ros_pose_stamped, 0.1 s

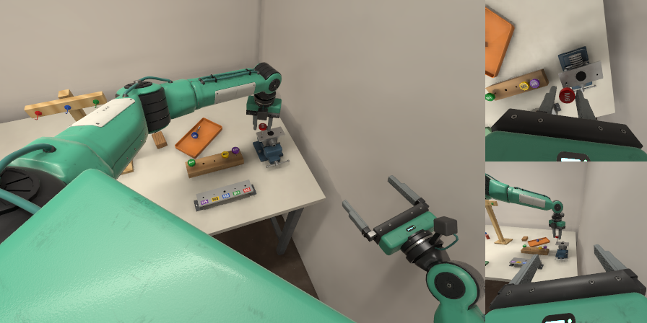R 505 -70 341, 60 78 -16, 79 -57 23, 110. L 715 302 169, 0 -1 -100, 35 -94 1, 39. Camera 119 37 854, 50 29 -81, 50 -86 0
right_pose: {position: {x: 0.5048, y: -0.0703, z: 0.3409}, orientation: {x: -0.639, y: -0.411, z: -0.613, w: 0.217}}
right_gripper: {position: 0.1100}
left_pose: {position: {x: 0.7149, y: 0.3022, z: 0.1692}, orientation: {x: 0.984, y: 0.179, z: -0.001, w: 0.003}}
left_gripper: {position: 0.0388}

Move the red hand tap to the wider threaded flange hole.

right_pose: {position: {x: 0.5044, y: -0.0700, z: 0.3406}, orientation: {x: -0.639, y: -0.411, z: -0.613, w: 0.217}}
left_pose: {position: {x: 0.7148, y: 0.3022, z: 0.1691}, orientation: {x: 0.913, y: 0.407, z: -0.001, w: 0.003}}
